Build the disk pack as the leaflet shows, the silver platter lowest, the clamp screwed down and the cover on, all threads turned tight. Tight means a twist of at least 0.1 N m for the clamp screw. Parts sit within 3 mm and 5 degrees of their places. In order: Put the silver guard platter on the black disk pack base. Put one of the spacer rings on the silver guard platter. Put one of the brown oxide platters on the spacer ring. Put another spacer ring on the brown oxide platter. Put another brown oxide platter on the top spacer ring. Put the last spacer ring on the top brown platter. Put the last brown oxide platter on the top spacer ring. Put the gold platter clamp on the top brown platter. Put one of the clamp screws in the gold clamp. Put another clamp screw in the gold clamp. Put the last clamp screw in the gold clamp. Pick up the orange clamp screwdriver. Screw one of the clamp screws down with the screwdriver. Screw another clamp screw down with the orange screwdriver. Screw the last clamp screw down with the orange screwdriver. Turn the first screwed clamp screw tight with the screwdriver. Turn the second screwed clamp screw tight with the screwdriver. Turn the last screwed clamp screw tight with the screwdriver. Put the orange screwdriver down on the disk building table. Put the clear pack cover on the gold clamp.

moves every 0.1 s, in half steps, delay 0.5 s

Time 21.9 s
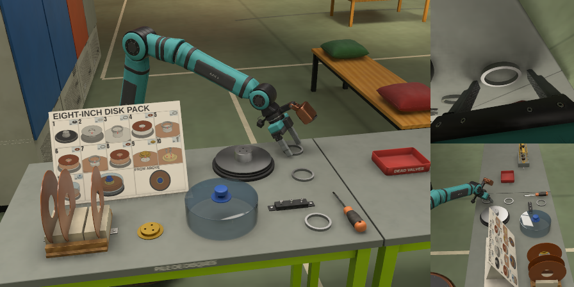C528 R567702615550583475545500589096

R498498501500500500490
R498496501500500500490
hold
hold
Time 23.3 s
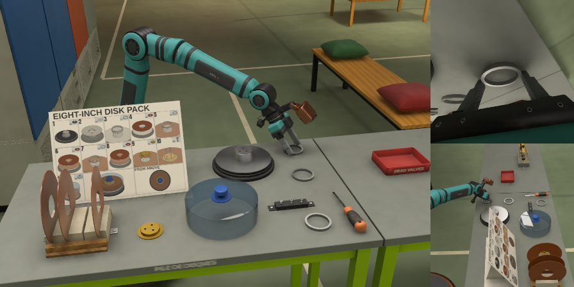C528 R567699615550583475545500589073

R366442434499520503500
R360454432499520503500
R361464434499520503500
R370482438498520501500
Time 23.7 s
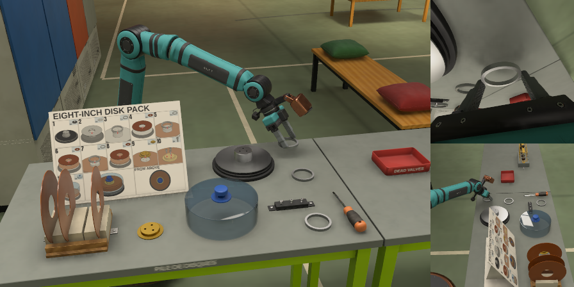C528 R557690610549583473548500587073

R389496446500518500500
R417510460499514498500
R443514473500510500500
R467512487
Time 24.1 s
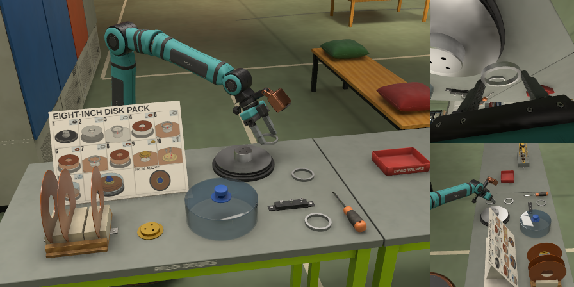C528 R535682600546583468557500582073

hold
hold
hold
hold
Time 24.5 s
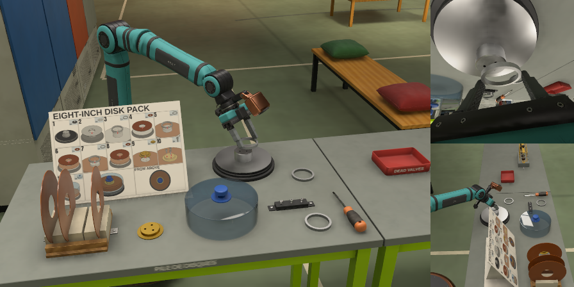C528 R520682592544582464564500577073

R498504501
R498512501
R498518501
R498518501
R498516501
R498518501
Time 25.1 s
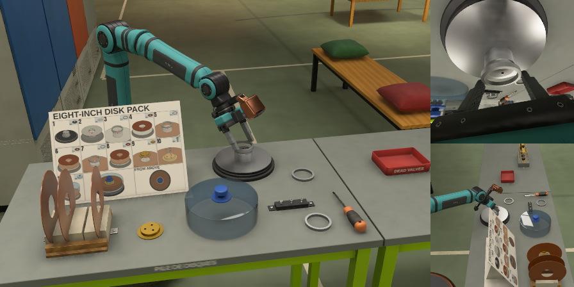C528 R518683591542583463565500576073

R498524501
R498532501
R498532501
R498530501
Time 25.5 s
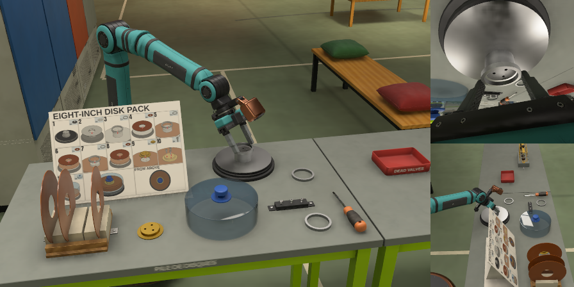C528 R518686591542583463565500576073

R497520502
hold
hold
hold
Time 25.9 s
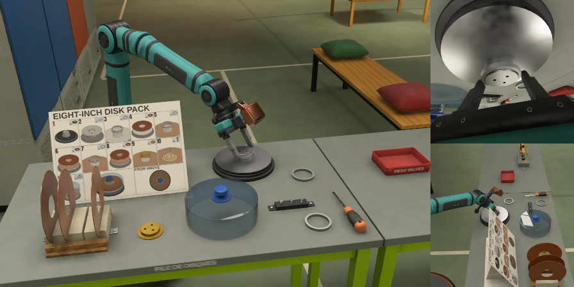C528 R518691591543583464565500576073

R498498501500500500512
R499498503
hold
hold
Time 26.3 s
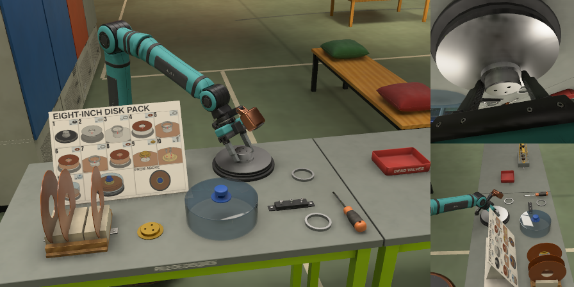C528 R518694591543583463565500576073

R498490504
R498478501
R493456499
R487432494501502502500
